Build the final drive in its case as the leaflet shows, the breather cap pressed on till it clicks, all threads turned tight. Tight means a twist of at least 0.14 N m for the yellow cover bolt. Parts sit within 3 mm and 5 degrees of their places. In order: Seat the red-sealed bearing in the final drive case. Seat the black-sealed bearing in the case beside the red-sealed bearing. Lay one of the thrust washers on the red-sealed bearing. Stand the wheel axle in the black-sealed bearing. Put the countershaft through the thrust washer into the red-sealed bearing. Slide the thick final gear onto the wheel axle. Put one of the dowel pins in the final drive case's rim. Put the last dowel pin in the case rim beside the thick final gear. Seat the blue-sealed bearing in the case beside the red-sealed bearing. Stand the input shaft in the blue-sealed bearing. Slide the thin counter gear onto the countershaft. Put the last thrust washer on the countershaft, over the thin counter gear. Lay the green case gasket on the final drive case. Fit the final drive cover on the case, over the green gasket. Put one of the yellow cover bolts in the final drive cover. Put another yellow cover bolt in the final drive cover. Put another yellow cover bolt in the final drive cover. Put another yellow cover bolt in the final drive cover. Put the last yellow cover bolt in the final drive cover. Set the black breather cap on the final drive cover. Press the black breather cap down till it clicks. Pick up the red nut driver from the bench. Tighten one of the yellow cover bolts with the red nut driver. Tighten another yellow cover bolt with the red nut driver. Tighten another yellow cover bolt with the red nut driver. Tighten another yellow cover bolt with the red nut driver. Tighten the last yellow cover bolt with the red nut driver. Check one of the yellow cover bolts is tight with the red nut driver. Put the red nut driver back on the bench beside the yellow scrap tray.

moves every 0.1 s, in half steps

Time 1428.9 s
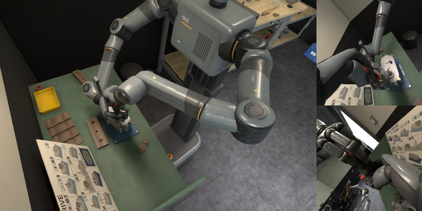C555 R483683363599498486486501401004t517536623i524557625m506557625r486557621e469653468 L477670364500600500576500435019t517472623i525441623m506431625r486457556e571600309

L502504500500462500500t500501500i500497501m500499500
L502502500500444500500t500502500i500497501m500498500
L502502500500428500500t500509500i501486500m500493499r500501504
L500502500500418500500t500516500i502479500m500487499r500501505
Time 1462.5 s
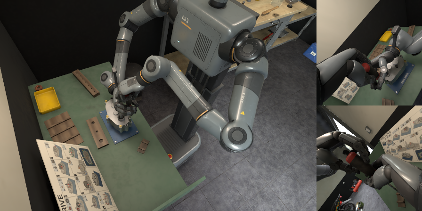C555 R494682370593499463463502407004t517537623i524557625m506557625r486557621e478655491 L488669373501600500600499505023t517472623i525431624m506433624r487460562e578632312

L500498500502610500500r500500497e528426470
L498498500502606500500
L498498498502598500500r500499497
L498498498502594500500
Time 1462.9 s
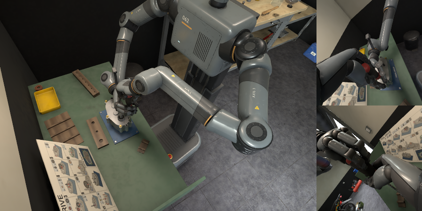C555 R494682370593499463463502407004t517537623i524557625m506557625r486557621e478655491 L488669372501600499574499433023t517473623i525432624m506434624r487460559e580618308

L500496500502588500500t501491498i500505499m500504499
L500496502502554500500t500497500i500502500m500501500r500501501
L500496502502514500500t500501500i500499500m500499500r500501502
L502498502500468498500t500501500i500499500m500499500
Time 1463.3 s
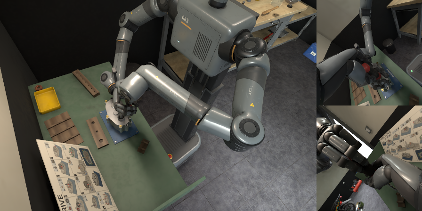C555 R493682370593498463463502407004t517537623i524557625m506557625r486557621e478655491 L487669372500600500542500409025t517474624i525431625m506433625r487460559e574617309

L504500502500434498500t500502500i500498500m500498500
L504500502500414500500t500502500i500497500m500498500e544544499
L504500502500406502500t500506500i501494500m500494500r500500501e539602519
L500500502500396502500t500507500m500493500r500500504e520606530
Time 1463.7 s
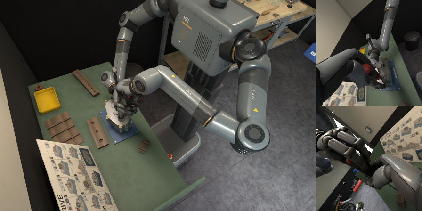C555 R494682370593499463463502407004t517537623i524557625m506557625r486557621e478655491 L488669373501600500585499448031t517477624i526428624m506430625r487460560e582626310

L498500500500388500500r500500505
L498500502498388502500r500500505
L498500502498392502500
L498498502498422502500r500500502
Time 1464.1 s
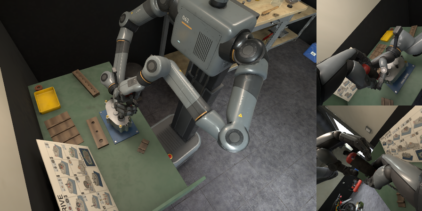C555 R494682370593499463463502407004t517537623i524557625m506557625r486557621e478655491 L488669373501600501596499527042t517482624i526424624m506424625r487460565e576641318

L500500502498466500500
hold
hold
L502500498
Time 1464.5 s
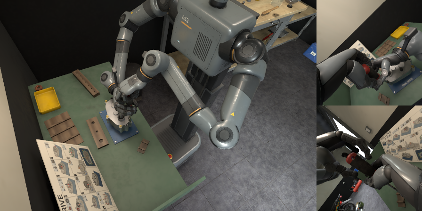C555 R494682370593499463463502407004t517537623i524557625m506557625r486557621e478655491 L488669373500600500591499541042t517483624i526424624m506424625r487460566e572643320

hold
Lt500496500i500503500m500504500
L498498502500498500500t500490500i499508500m500509500
Lt500488500i499511500m500512500
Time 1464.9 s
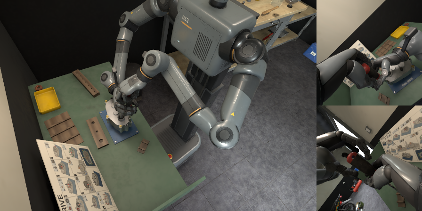C555 R494682370593499463463502407004t517537623i524557625m506557625r486557621e478655491 L487669373501600500591499542035t517479624i526427625m506428625r487460566e572643320

Lt500488500i499511500m500512500
L500500500500502500500t500499499i500499500m500501499
Lt501493498i500500499m500501498r500499499
L500502500500512500500t502487496i500501498m500503497r500500497
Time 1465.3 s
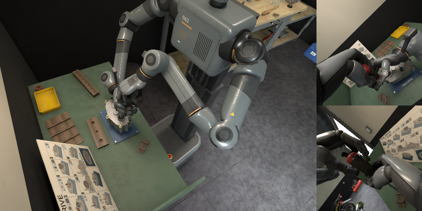C555 R494682370593499463463502407004t517537623i524557625m506557625r486557621e478655491 L487668373501600500591499541028t516476624i525431625m506432625r487460566e572643320

L500500500500544500500t502487497i500504499m500505498
L502500500500578500500t501487497i499507499m500508498r500500497e549460462
L502500498500602500500r500500497
L502500496502612500500t500488497r500500497
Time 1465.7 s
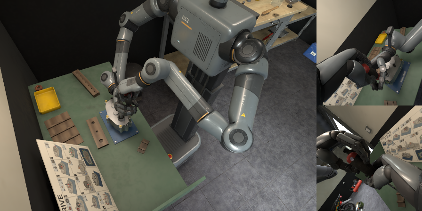C555 R494682370593499463463502407004t517537623i524557625m506557625r486557621e478655491 L488669373501600499600499490025t517474623i525432625m506432625r487460562e580635314

L500500498502610500500r500500497
L498500498502606500500
L498500498502600500500i500505499r500499497
L498498500502592500500
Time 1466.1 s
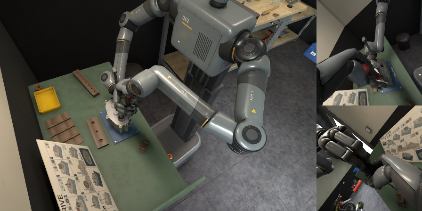C555 R494682370593499463463502407004t517537623i524557625m506557625r486557621e478655491 L488669373500600499563499422025t517474623i525432625m506432625r487460559e579624310

L500498502502558498500
L500498502502522498500r500499499
hold
hold
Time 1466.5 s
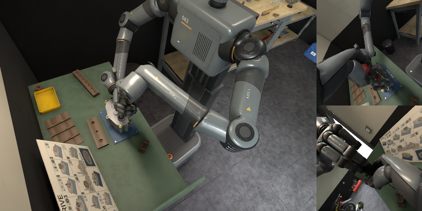C555 R493682370593499463463502407004t517537623i524557625m506557625r486557621e478655491 L487669373500600500540500408026t517474623i525432625m506432625r487458557e574623311

L502498498t501490498i500504499m500506498r500499499
L502500498500494500500t500496499i500502499m500502499r500500499
L502500498500464500500t500501500i500499500m500499500r500501500
L502500500498432500500t500501500m500499500r500501501
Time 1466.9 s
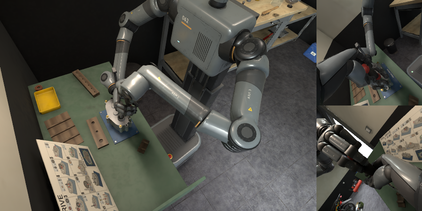C555 R493682370593498463463502407004t517537623i524557625m506557625r486557621e478655491 L487669372501600500551500414027t516475623i525432624m506431625r487458556e576623310

L502500500498412500500t500502500i500498500m500498500e540516495
L502500502500402502500t500502500i500497500m500498500e533554511
L502500502500394502500t500505500i501495500m500495500r500500501e516580525
L498500502500388502500t500506500i501494500m500494500r500501505
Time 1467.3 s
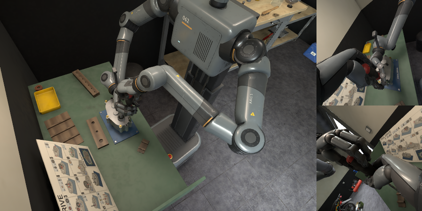C555 R494682370593499463463502407004t517537623i524557625m506557625r486557621e478655491 L488669372501600500595499468033t516478624i526428625m506428625r487459557e583633312

L496500502500388502500r500501505
L498500502498394502500m500498500r500501506
L500500502498426500500r500500505
L500498502498470500500
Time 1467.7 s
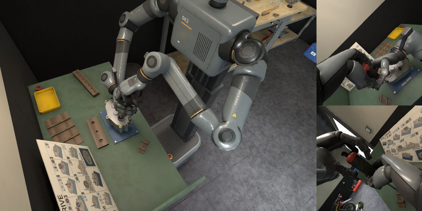C555 R493682370593499463463502407004t517537623i524557625m506557625r486557621e478655491 L488668373500600501592500539042t516482623i526424625m506423625r487460564e573644320

L500500500498494500500
L502500498r500500501
hold
hold
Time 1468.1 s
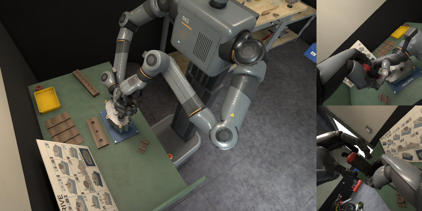C555 R494682370593499463463502407004t517537623i524557625m506557625r486557621e478655491 L488668372500600500591500541042t516483623i526424625m506424625r487460566e572644321

L498500502500498500500t501496500i500503500m500505499
Lt501490500i499509500m500510499
L498500500t500488500i499511500m500513500
L500500500500502500500t500489500i499512500m500512500
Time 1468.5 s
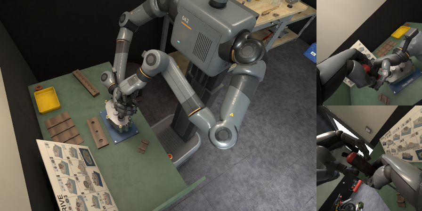C555 R494682370593499463463502407004t517537623i524557625m506557625r486557621e478655491 L487668373500600500591500542031t517477624i526429625m506430624r487460566e572645321

L500500500500504500500t500498500i500503500m500499500
L500502500500510500500t501495498i500500499m500499498r500500499
L500502500500540500500t501489497i500501499m500501498r500500497
L502502500500574498500t502488497i500504499m500505498
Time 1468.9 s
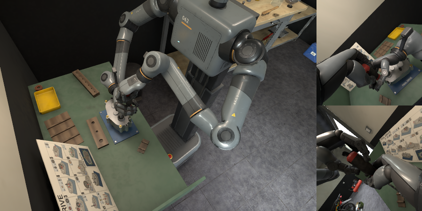C555 R493682370593499463463502407004t517537623i524557625m506557625r486557621e478655491 L487669373500600500596500529025t517474623i525432625m506432624r487460565e575643319

L502500498500600498500i500506498r500500497e551446458
L502500496502612500500t501489497i499508498m500508498r500500497
L500500496502612500500m500507498
L498500498502606500500r500500497
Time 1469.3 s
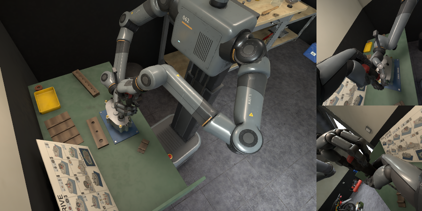C555 R494682370593499463463502407004t517537623i524557625m506557625r486557621e478655491 L488669373501600499588499452024t517474623i525433624m506434624r487460562e582631311

L498500500502600500500t500488497r500500497
L498498500502594500500t500489498i500505499m500505499
L500498502502562500500t500496499i500502499m500502499r500500501
Lt501500500i500499500m500500499
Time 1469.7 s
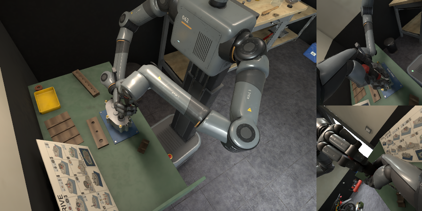C555 R493682370593498463463502407004t517537623i524557625m506557625r486557621e478655491 L487669373500600499542500409024t517474623i525433624m506434624r487460559e575625311

L502500500502476498500t501501500i500499500m500499500
L502500500500438500500t500502500i500498500m500498500
L502500500500414500500t500502500i500498500m500498500e542516495
L502500502500402500500t500504500i500495500m500495500r500500501
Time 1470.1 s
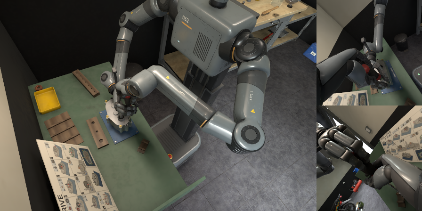C555 R494682370593499463463502407004t517537623i524557625m506557625r486557621e478655491 L488669373501600500573499432029t517476623i526431624m506431624r487460561e580626310

L500500502500394500500t500494500i500505500m500504500r500500506
L498500502500388502500t500489500i499510500m500510500
L498498502498386502500
L498498502498390502500t500498499i500498500m500499499
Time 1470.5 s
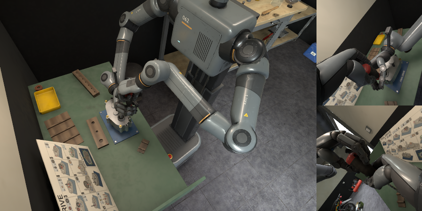C555 R494682370593499463463502407004t517537623i524557625m506557625r486557621e478655491 L488669372501600501600499507024t516475625i525434625m506434625r487460566e579637315

L498500502498420502500t501491497i500498499m500499498r500500498
L498500502498464502500t502486495i500501498m500502497r500500497
Lt502488497i500504499m500505498
L502498498500502500500i499508499m500508498r500500497
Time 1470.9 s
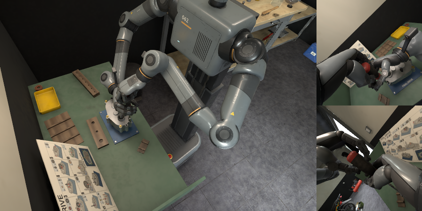C555 R493682370593498463463502407004t517537623i524557625m506557625r486557621e478655491 L487669373500600500591500542024t517471623i526431624m506431624r487460564e572642320

L502498500500524500500r500500497
L502498502500560500500i499507498
L502498500500588498500t501488497r500500497
L502500498500606498500
